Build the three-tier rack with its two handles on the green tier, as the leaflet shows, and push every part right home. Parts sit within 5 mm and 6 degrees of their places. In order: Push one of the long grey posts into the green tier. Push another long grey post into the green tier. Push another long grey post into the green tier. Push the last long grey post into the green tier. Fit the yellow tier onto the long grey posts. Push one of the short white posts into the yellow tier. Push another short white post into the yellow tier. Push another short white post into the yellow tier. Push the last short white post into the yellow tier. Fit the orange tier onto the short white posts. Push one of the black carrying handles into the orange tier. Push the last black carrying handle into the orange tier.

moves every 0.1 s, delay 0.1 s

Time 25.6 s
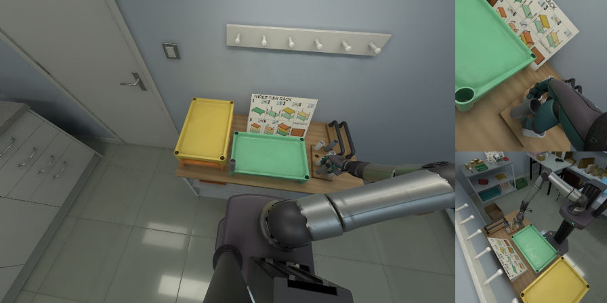C561 R646713341500600500485500599037t515520624i524572626m506571625r490540566l478539560e622587277

Rt500504500i500494500m500495500
Rt500504500i500494500m500495500
Rt500504500i500494500m500495500
R499497499t500499500i500493500m500500499
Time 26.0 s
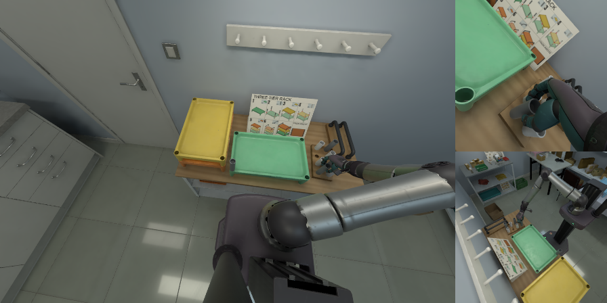C561 R646713341500600500485500599028t515523625i524565626m506566626r490540566l478539560e622587277

R499485499t500505499i499497499m500498499
R498471500t501513497i499496498m500495498r500500497l501501498
R493457502t501516497i499496498m500494498e484464500
R486449505t501514497i499495498r500500497l501501497e479458500
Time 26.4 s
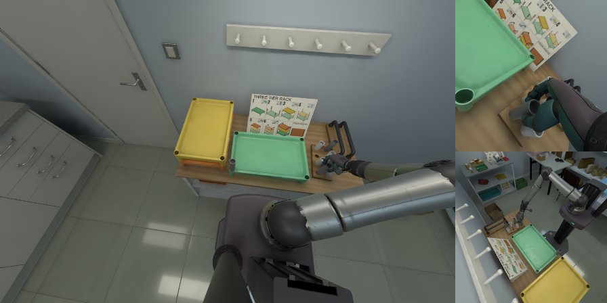C561 R645707341500600500485500599026t515523624i524564626m506565625r490540565l479539559e619581277

R475447511i499493498m500493498r500500497e475455502
R465448517r500500497l500500498e471454505
R454455522t501513497r500500497l500500498e470458508
R446462526e470464510
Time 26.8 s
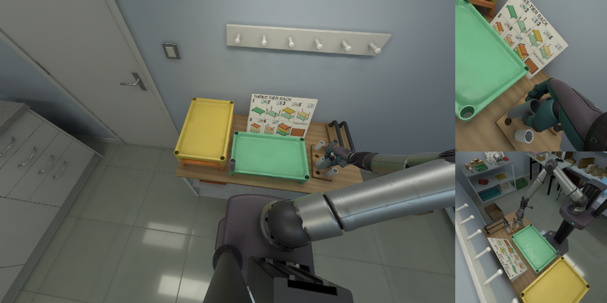C561 R638690345501600500485500599026t515524624i524564625m506565625r490540561l479540556e611566278

R441472528t501514497r500500497l500501498e474472511
R438481529m500492497l500501498e477480513
R437488530500499501500t502515497i498493498r500501497l500501498e482487515
R436493530l500501498e485492516
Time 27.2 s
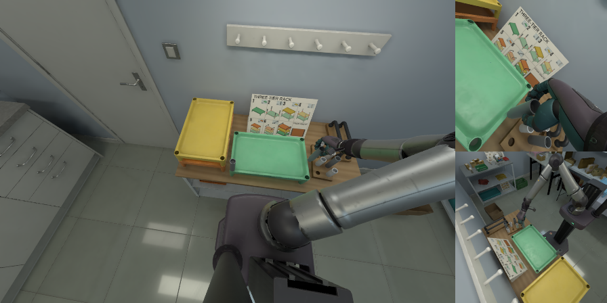C561 R619681355500600500485500599026t515524624i524564625m506565625r490540558l479541553e603558282

R436494531i498492498l500501498e488495518
R435496531t501516496i499492498r499501499
R435496531
R435496530500499500500r499502499
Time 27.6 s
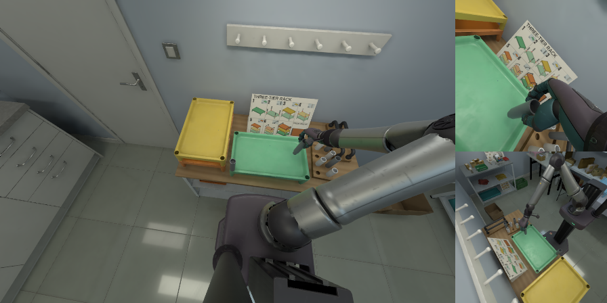C561 R598680366500600500485500599026t516524624i524564626m506565625r490542556l478542551e599557289

R436495530
R436495530
R436495531
R436496531501499500500e475502534
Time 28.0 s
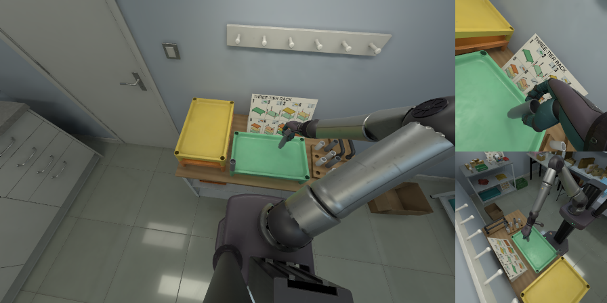C561 R577679376500600500484500599026t515524624i524564626m507565625r490543556l478542551e593557298

R436496531t501517496m499491497e469501536
R436496531i499491497m499491496e463500536
R436495531e458500535
R436495531t502518495e452500534
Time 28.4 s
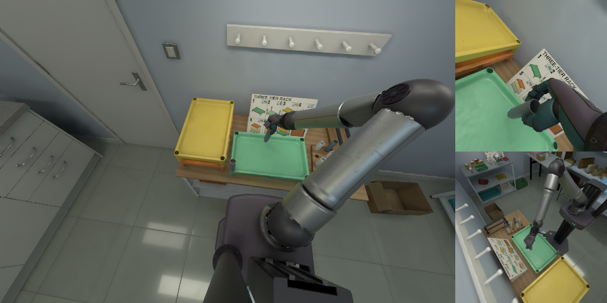C561 R556678387500600500483500599025t515524624i524563625m506565625r490543556l478542551e582557310

R436495531500499500500e448500532
R436495531e448503529
R437495530
R439496529
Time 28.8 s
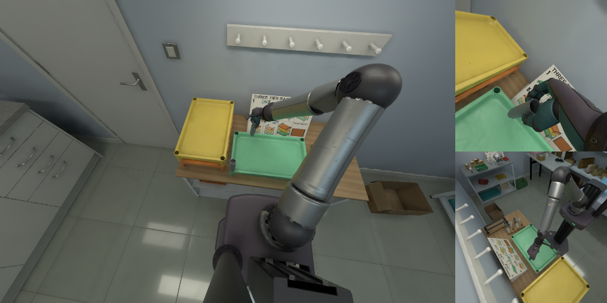C561 R535676397500600500482500598025t515524624i525563625m506565625r490543556l478542551e565557320

R448503525
R459511520
R475518512
R487519506
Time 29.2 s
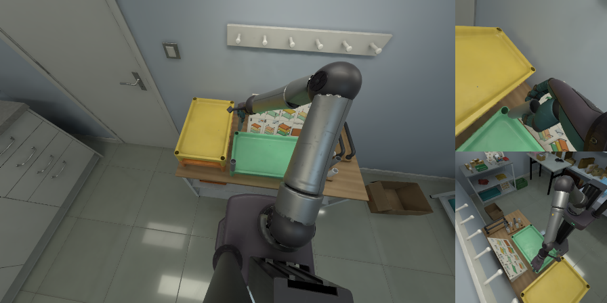C561 R518678406500600500482500598025t515524624i525563625m506565625r490543556l478542551e557563327

R496513502
R499507499
hold
hold
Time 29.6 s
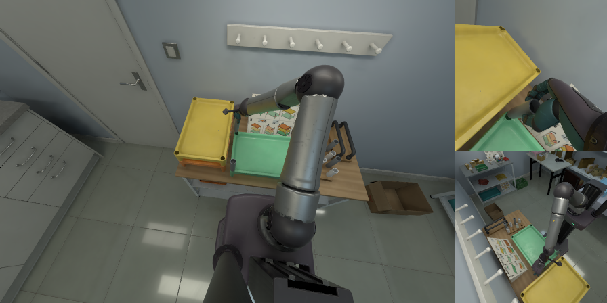C561 R516682407500600500482500598025t515524624i525563625m506565625r490543556l478542551e555565329

hold
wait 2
R502499498
R503499498
hold
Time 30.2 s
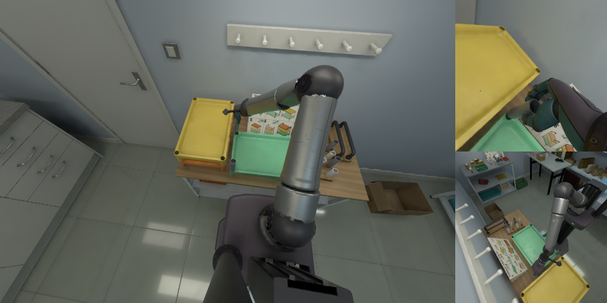C561 R516683407500600500482500598025t515524624i525563625m506565625r490543556l478542551e555565329

hold
hold
Ri498492498l501499501
hold
hold
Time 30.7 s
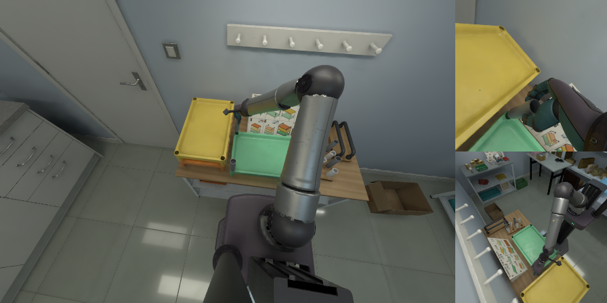C561 R516683407500600500482500598025t516524624i524564626m506565625r490543556l478542551e555565329

Rl501499501
Rt501517496i498491497
Rl501499501
hold
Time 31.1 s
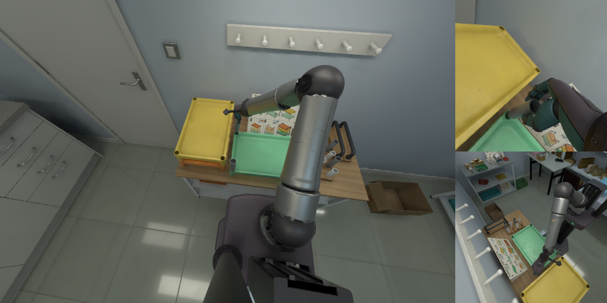C561 R516683407500600500482500598025t516524624i524564625m506565625r490543556l479540552e555565329

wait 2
R501503499500500499500
R500507500
R500512500
R500513499
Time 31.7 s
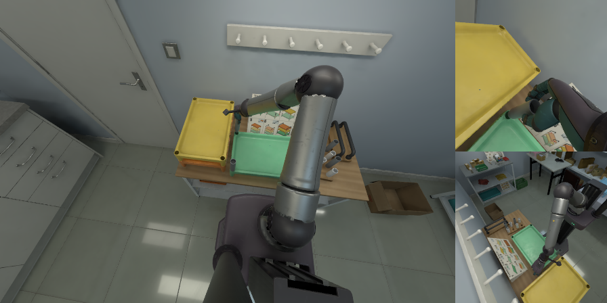C561 R516684407501600500482500598025t515524624i524563625m506565625r490543556l479540552e555567330

R500512499
R501510499
R501511499
R501512499
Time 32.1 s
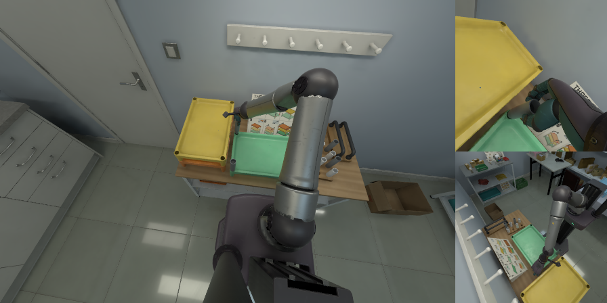C561 R516688407501600500482500598025t515524624i524563625m506565625r490543556l479540552e555570332

R501513499
R501514498
R501514498
R501513498
